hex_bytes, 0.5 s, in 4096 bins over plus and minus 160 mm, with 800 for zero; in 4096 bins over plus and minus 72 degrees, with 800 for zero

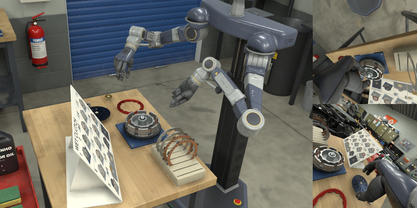R -115 764 1473, -12 95 -28, -37 -31 -88, 60, tips 15 10 125, 24 84 125, 6 84 126, -10 40 66, -22 39 59. L 117 790 1285, -78 33 -52, 2 -83 -56, 5, tips 15 -33 125, 16 -61 125, 7 -44 69, -10 -41 62, -22 -40 56. Base. Camera 950, 3 53 85, 100 -5 0

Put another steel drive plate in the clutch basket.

80580380080080080060A800800800800800800800800800800800800800800800A28B107F593196651BF438008008008008008007F480882580181481A80880181C800800800
